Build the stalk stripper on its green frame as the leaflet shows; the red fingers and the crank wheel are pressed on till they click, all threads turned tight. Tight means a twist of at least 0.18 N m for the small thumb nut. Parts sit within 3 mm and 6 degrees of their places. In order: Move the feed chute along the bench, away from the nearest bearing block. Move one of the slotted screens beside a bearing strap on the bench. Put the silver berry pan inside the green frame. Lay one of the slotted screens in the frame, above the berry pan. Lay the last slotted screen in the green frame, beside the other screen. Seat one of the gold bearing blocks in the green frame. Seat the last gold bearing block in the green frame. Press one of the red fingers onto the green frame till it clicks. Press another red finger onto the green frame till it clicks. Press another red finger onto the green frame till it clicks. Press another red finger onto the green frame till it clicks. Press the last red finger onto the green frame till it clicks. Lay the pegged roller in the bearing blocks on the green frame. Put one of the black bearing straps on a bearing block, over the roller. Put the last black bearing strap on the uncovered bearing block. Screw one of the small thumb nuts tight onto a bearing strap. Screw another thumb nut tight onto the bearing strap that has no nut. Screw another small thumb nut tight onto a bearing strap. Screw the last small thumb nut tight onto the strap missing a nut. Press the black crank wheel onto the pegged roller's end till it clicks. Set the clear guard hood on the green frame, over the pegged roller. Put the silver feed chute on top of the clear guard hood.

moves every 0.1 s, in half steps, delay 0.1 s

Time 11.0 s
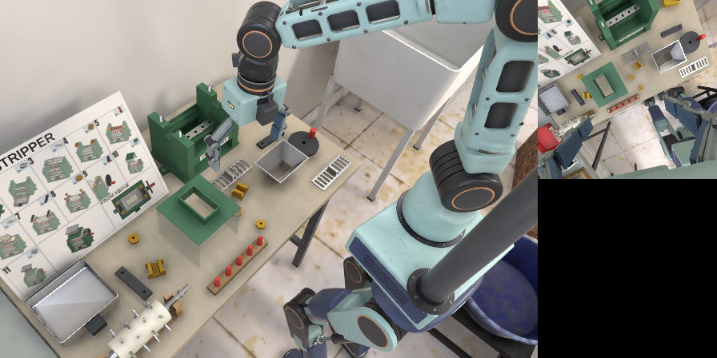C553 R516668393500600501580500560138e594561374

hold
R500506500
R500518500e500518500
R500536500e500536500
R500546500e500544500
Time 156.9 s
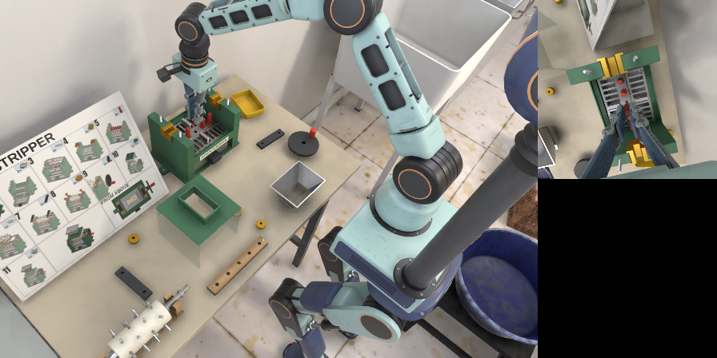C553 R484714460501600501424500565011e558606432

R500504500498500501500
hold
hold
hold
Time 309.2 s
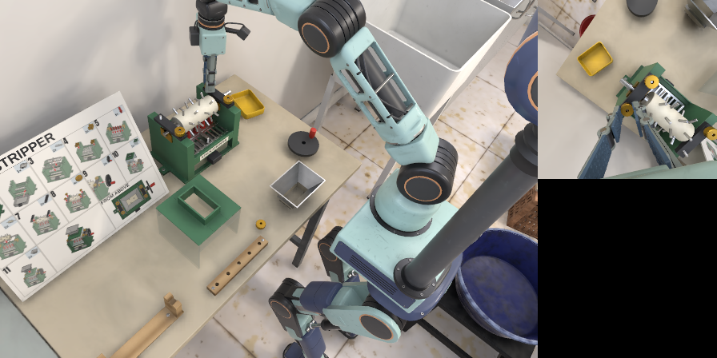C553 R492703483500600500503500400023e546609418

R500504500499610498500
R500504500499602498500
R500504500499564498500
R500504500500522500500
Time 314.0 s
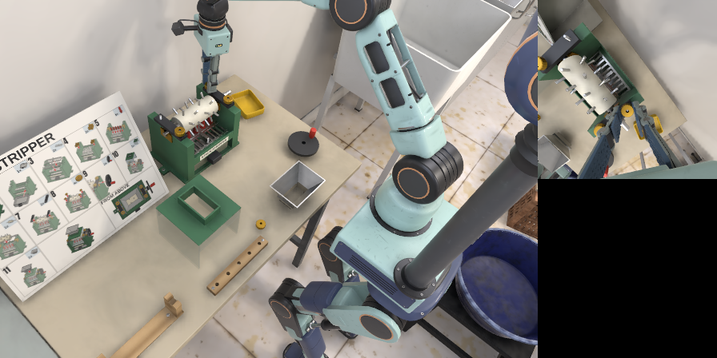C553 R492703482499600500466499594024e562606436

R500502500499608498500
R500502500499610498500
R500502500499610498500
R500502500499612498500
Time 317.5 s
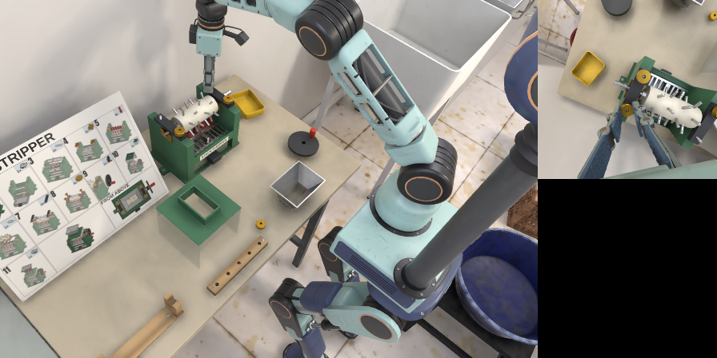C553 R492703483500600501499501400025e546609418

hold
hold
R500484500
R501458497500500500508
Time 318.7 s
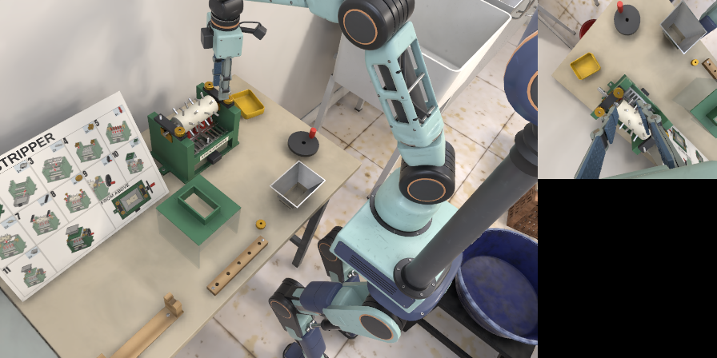C553 R501690463500600501536501407041e560593406

R533520435500464500500
R533528435499464498500
R532532436499464498500
R530534434499464498500
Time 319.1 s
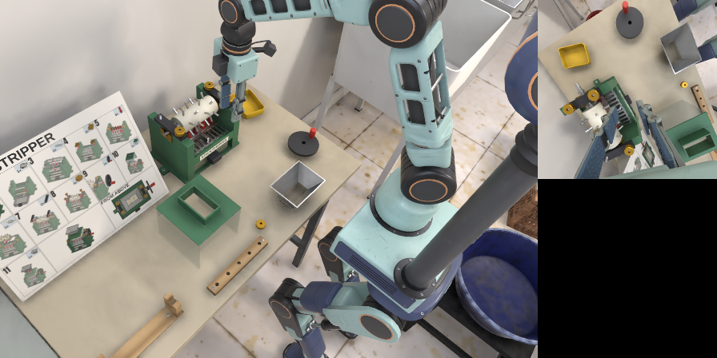C553 R509696447500600501564501423041e571585399

R533534435500464500500
R533536435500462500500
R533536435499462498500
R530536434499464498500
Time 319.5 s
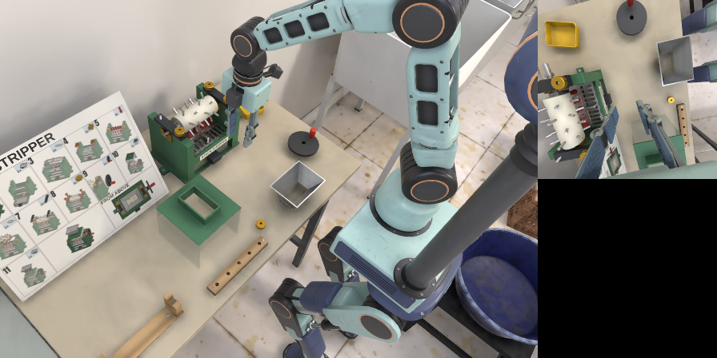C553 R516703434499600501581501441041e576582396

R533536435500464500500
R532534433500464500500
R533534435499464498500
R532536436499462498500
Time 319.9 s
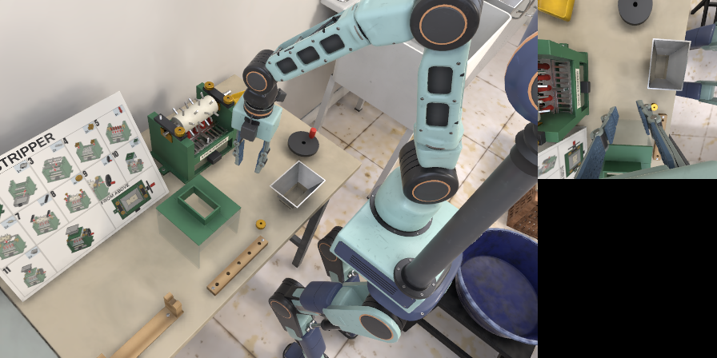C553 R522711419500600501594501466041e580581393

R532536436500462500500
R533536435500464500500
R529538440497468499500
R525542447497470499500
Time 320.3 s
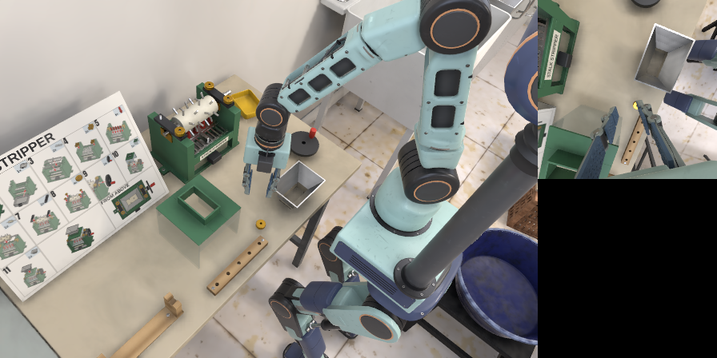C553 R529719405500600501600500494041e582580390

R519540461500478500500
R512530478500488500500
R505522489
R502516499
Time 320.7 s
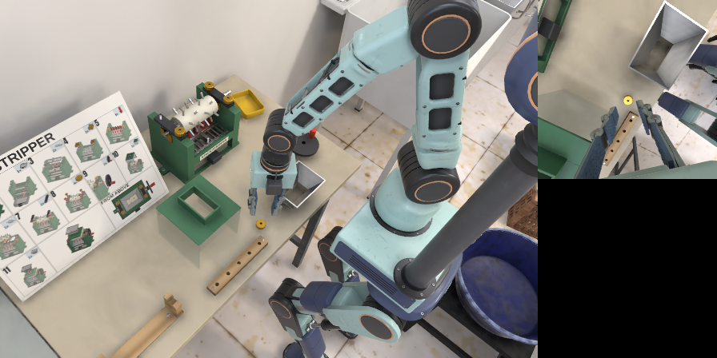C553 R533727398500600501600500508041e578581389

R500510500
R500506500
hold
hold
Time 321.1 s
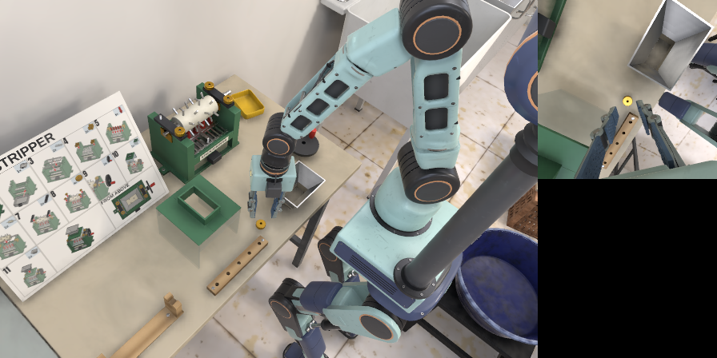C553 R533729398500600500600500507041e575582389

hold
R500520500500498500500
R501540502
R501548502
R500544500
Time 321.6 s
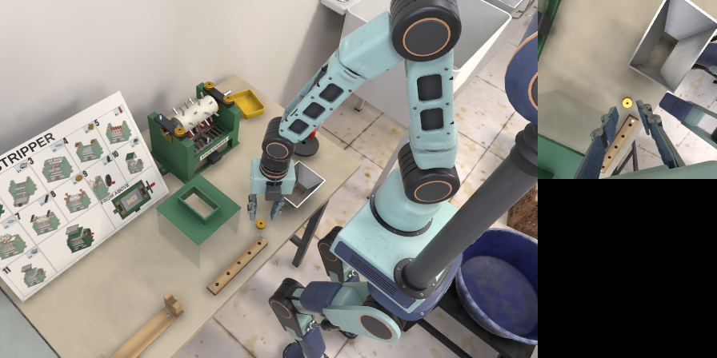C553 R533733398500600500600500508041e570584390

R500536500
R498524501
R500514500
R500510500
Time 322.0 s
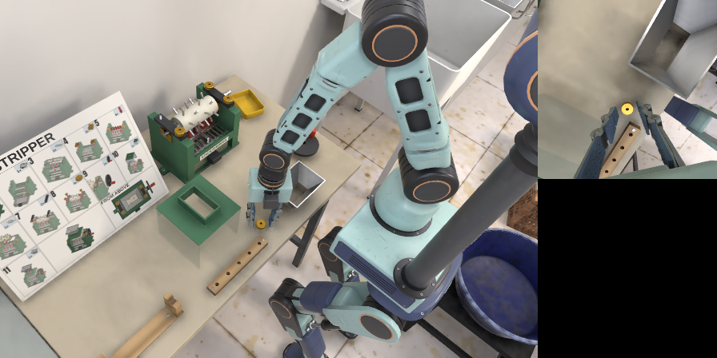C553 R533741398500600500600500508041e562589391

hold
R500502500
R500502500500500500460
hold
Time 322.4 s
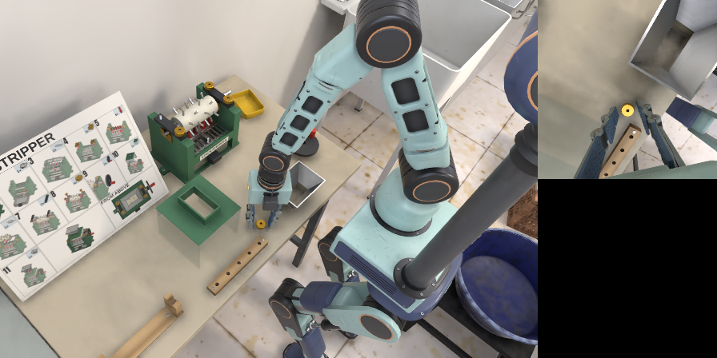C553 R533742398500600500600500508041e561590391

hold
hold
hold
hold
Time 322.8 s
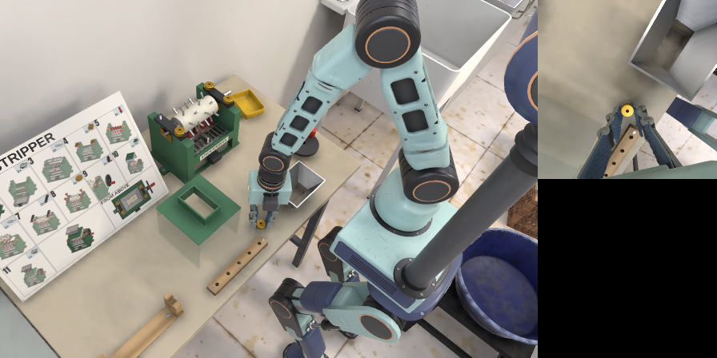C553 R533743398500600500600500508024e561590391

hold
hold
R497472502500498500500
R490442507500494500500
R478420517500484500500
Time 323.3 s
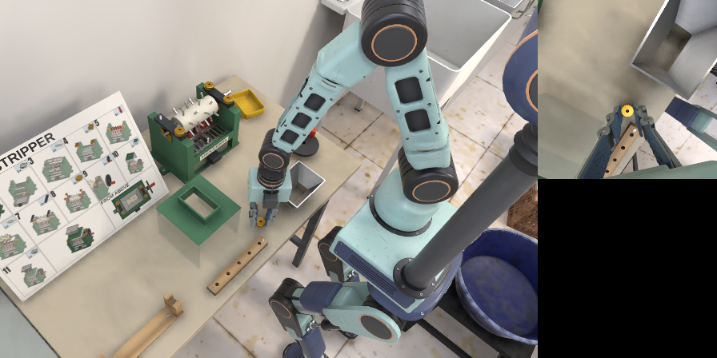C553 R532739399500600500600500509024e563588391

R463412527500476500500
R451410535499470498500
R445414539499466498500
R441428542500464500500
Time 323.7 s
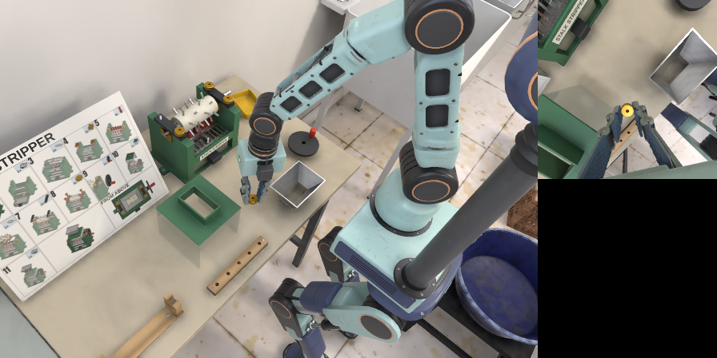C553 R522717406500600500595500531024e578581393

R441442544502462499500
R441454544502462499500
R438462544500462500500
R440466543499462503500
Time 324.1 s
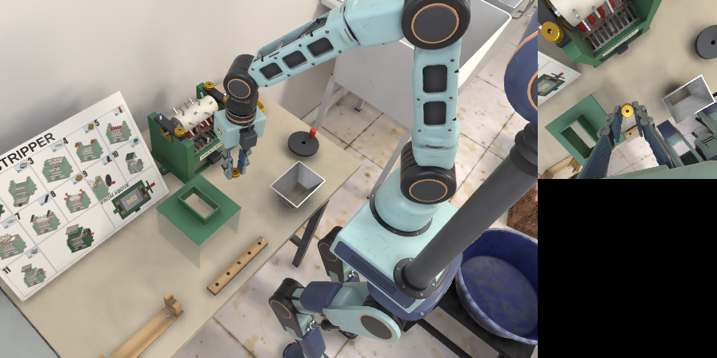C553 R511707414501600500584499554024e577582395

R440468543501462502500
R441468544501462502500
R441468544500462500500
R442468543500462500500
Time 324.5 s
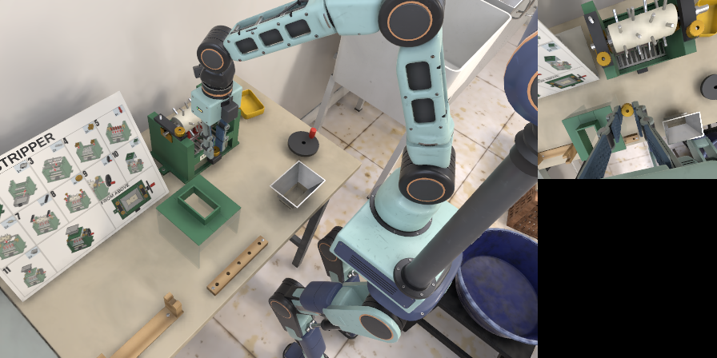C553 R498700424500600500565499576024e570585400

R441468542501462502500
R440468543501462502500
R441470544501462502500
R441478544499462503500
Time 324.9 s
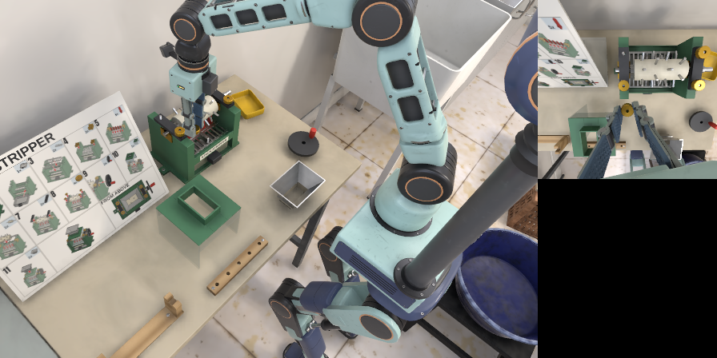C553 R485693434501600501540499592024e563591405

R442484543499462503500
R441492544500462500500
R441502542500464500500
R445512539501466502500
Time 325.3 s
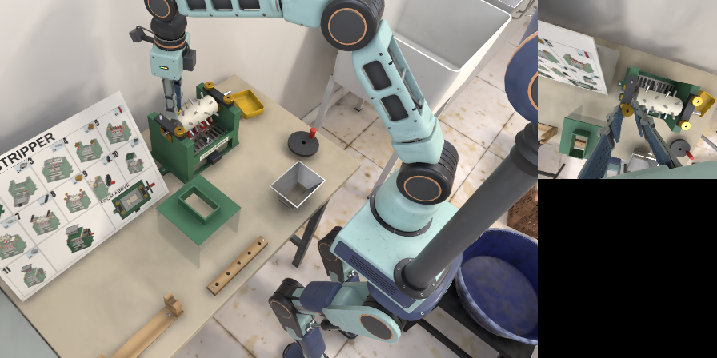C553 R472690443501600500512500599024e553600413

R455518533501470502500
R471522522501480502500
R483526511501490502500
R493520504
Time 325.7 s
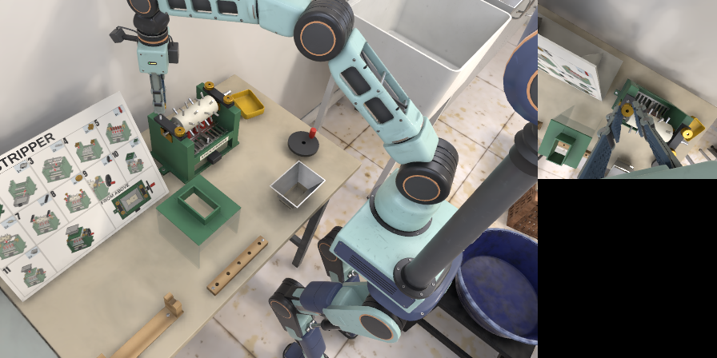C553 R463695450501600501493500600024e544612419

R498514501
R500508500
R500506500
hold
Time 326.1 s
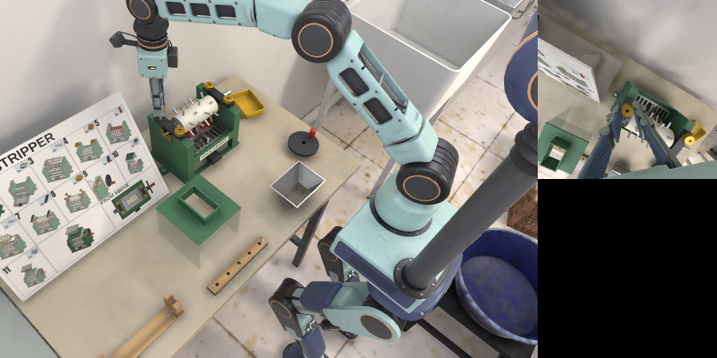C553 R463697450500600501492499600024e544612419

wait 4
R500502500
R500506500
R500510500
R500512500
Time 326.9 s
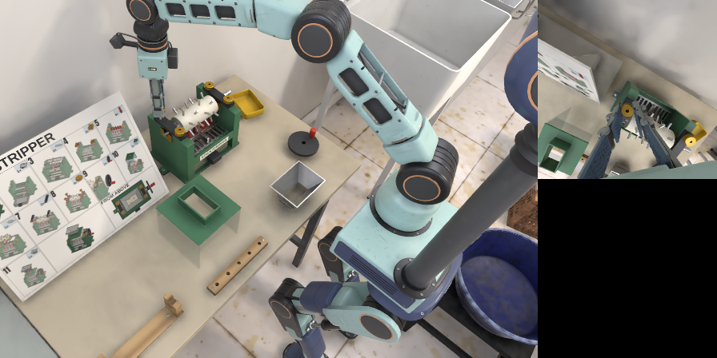C553 R463698450500600501492499600024e544612419

R502512499
R502512499
R500510500
R498510501
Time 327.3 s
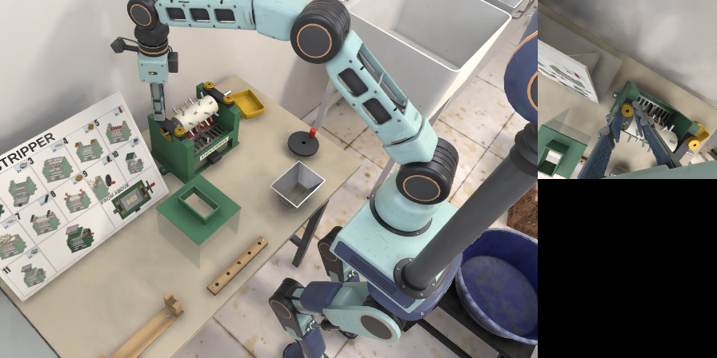C553 R463701450501600501492499600024e543613419

R500510500
R500510500
R500514500
hold
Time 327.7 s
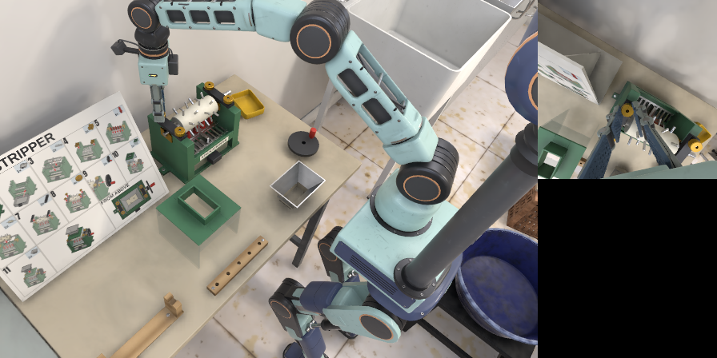C553 R463702450500600501493499600023e543613419

R500502500
hold
hold
hold
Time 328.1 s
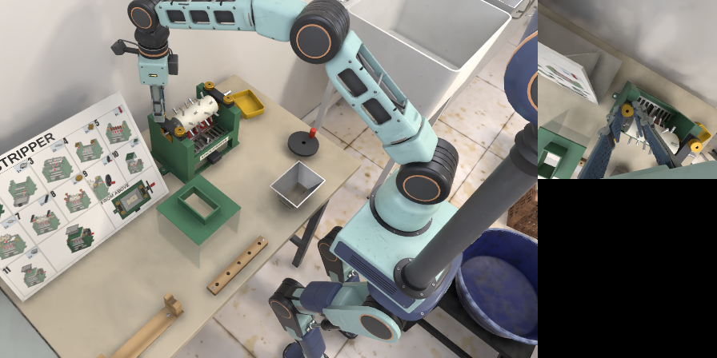C553 R463702450500600501493499600023e543613419

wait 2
R500502500500544500500
R500502500500588500500
R500502500500606500500
R500502500499606498500
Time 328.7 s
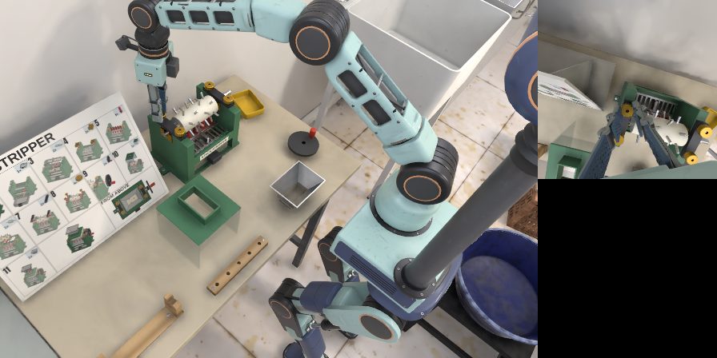C553 R463702450500600501525499597023e543613418

R499502498499608498500
R499502498500606500500
R499502498500606500500
R499502498500606500500
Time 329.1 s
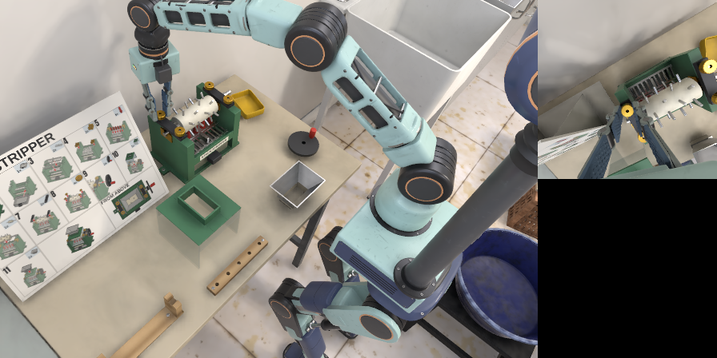C553 R463702450500600501592500540023e540613413

R499502498500606500500
R498502497500606500500
R498504497500608500500
R496504498499606498500
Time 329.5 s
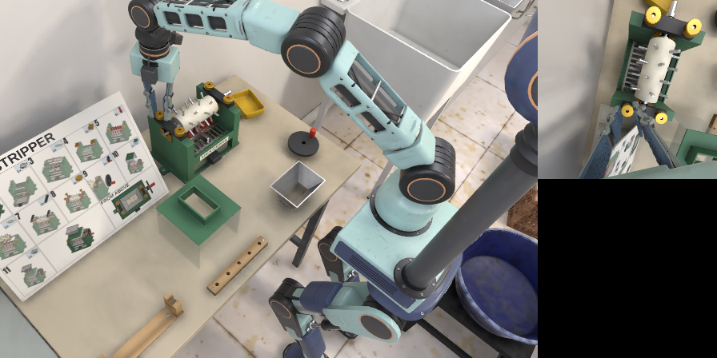C553 R464702450500600501596500471023e539613410

R496504498499606498500
R496504498500606500500
R496504498502606499500
R496504498500606500500
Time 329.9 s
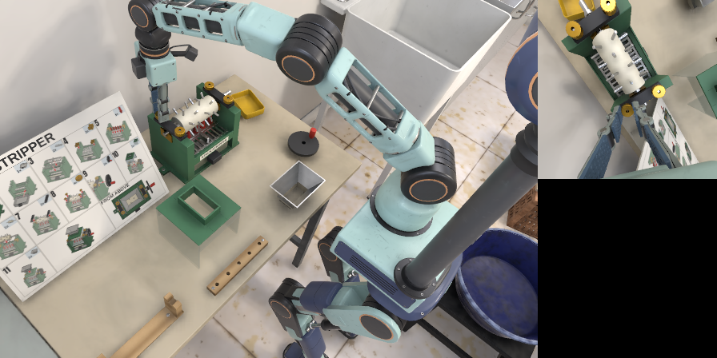C553 R464702450500600500535500406023e537615405

R496504498500606500500
R494504499500598500500
R494504499500560500500
hold
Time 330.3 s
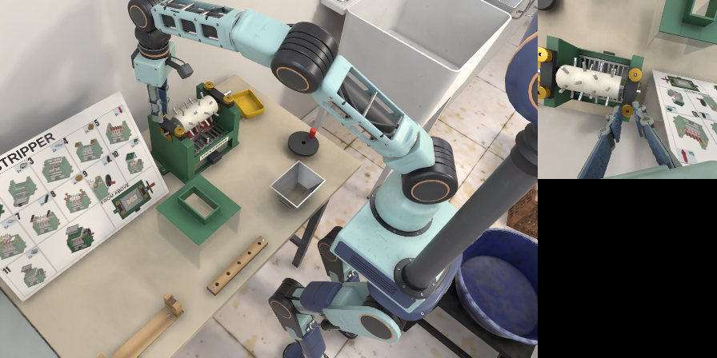C553 R464702450500600501468501405023e535616402

hold
R496504501500500500500
hold
hold
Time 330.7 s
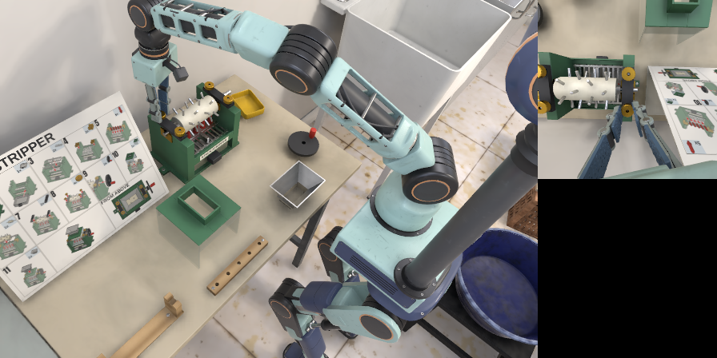C553 R464702450501600501459501409023e535617402

R498502501500500500500
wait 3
R500500500500500500500
hold
hold
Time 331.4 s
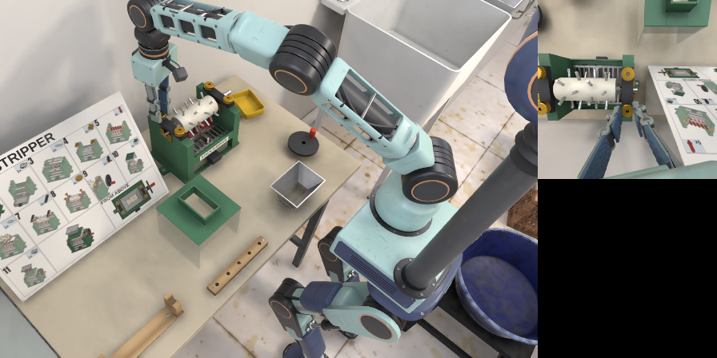C553 R464702450501600501458501409023e535616401

hold
R497502499500452500510
R496504501501408502500
R496504501499394503500
R500500500500394500500
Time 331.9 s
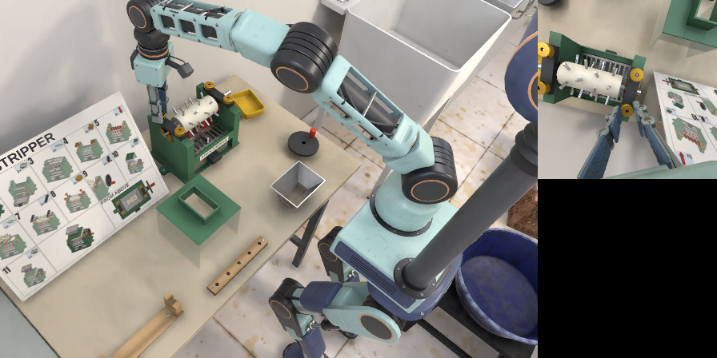C553 R463702450500600501491501400030e536616403

R501498502500392500500
R500500500500392500500
R500500500500394500500
R500500500498396501500
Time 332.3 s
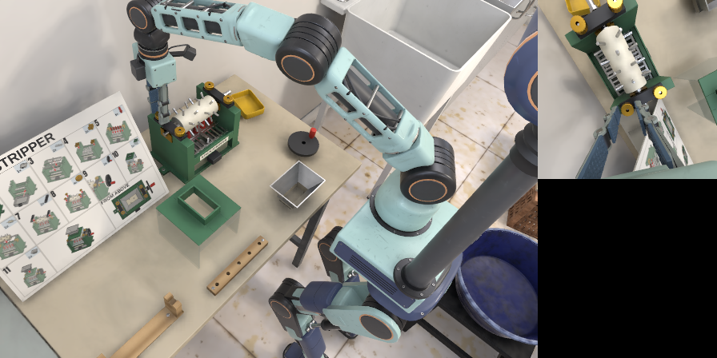C553 R463702450500600501573500432033e538614408

R500500500498394501500
R500500500500394500500
R500500500500394500500
R501500502500394500500
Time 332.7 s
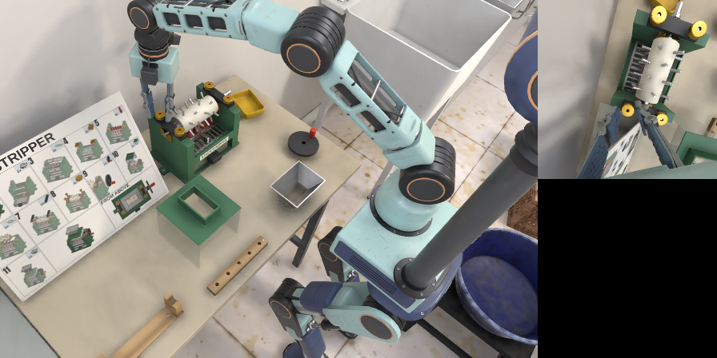C553 R463702450500600501600500495033e540613411

R501500502500394500500
R499500498500394500500
R500498500498394501500
R500498500498396501500
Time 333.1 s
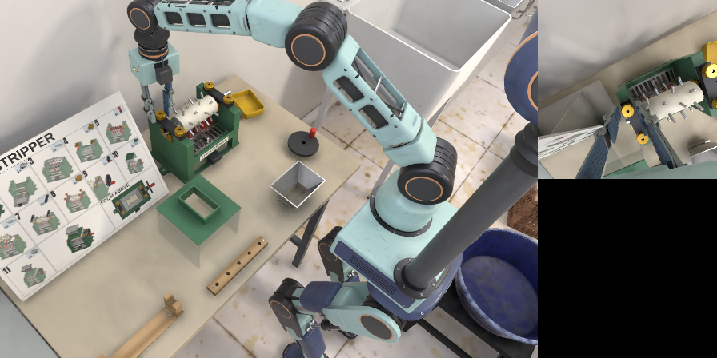C553 R463702450500600501565499576033e542613416

R500500500500394500500
R500502500500394500500
R500500500500394500500
R501500502500394500500
